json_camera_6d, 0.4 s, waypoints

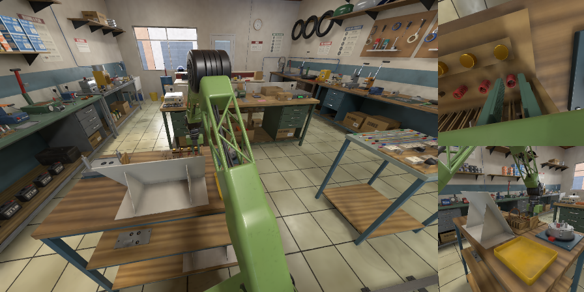R -162 51 1040, 0 84 53, 99 -9 14, 27. Base. Head -22 32. Camera 623, 0 -84 -54
{"arm": {"position": [-0.162, 0.051, 1.040], "rotation": [-0.165, -0.527, 0.834, 0.986, -0.091, 0.137], "gripper": 0.027}, "base": [0.000, 0.000, 0.000], "head": [-0.381, 0.565]}

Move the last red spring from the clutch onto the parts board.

{"arm": {"position": [-0.141, -0.050, 0.970], "rotation": [-0.165, -0.527, 0.834, 0.986, -0.091, 0.137], "gripper": 0.027}, "base": [0.000, 0.000, 0.000], "head": [-0.381, 0.565]}
